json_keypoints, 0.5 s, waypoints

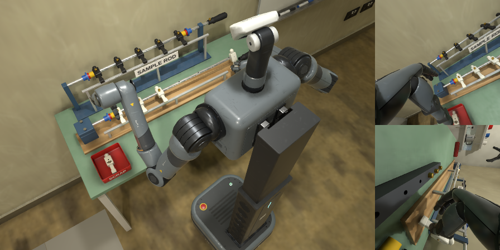R 478 -418 67, 82 -11 -57, 11 99 -3, 33, tips 17 22 123, 26 72 125, 6 71 125, -13 40 66. L 468 336 372, 0 0 -100, -100 0 0, 96, tips 17 13 122, 29 -106 123, 6 -107 125, -18 -107 121. Base. Camera -323 515 1390, 44 -30 -85, -63 -78 -4
{"right": {"points": [380.0, -404.7, 135.2, 475.0, -443.9, 67.9, 480.8, -391.4, 66.1], "thumb": [17.1, 22.3, 123.2], "index": [25.8, 71.8, 124.6], "middle": [5.6, 71.4, 124.6], "ring": [-13.1, 39.9, 66.3]}, "left": {"points": [468.3, 335.8, 491.7, 410.5, 335.7, 371.6, 526.5, 335.8, 371.8], "thumb": [16.9, 12.7, 122.0], "index": [29.1, -106.0, 123.5], "middle": [5.6, -106.9, 124.6], "ring": [-18.0, -107.0, 121.0]}, "base": [0.0, 0.0, 0.000]}

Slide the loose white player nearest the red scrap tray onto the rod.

{"right": {"points": [405.0, -411.6, 117.2, 500.4, -451.3, 50.6, 506.1, -398.7, 48.6], "thumb": [17.1, 23.2, 123.3], "index": [25.6, 70.4, 124.6], "middle": [5.6, 70.0, 124.7], "ring": [-13.1, 39.9, 66.2]}, "left": {"points": [468.2, 335.7, 491.9, 410.4, 335.7, 371.8, 526.4, 335.7, 372.0]}, "base": [-0.1, 0.0, 0.000]}
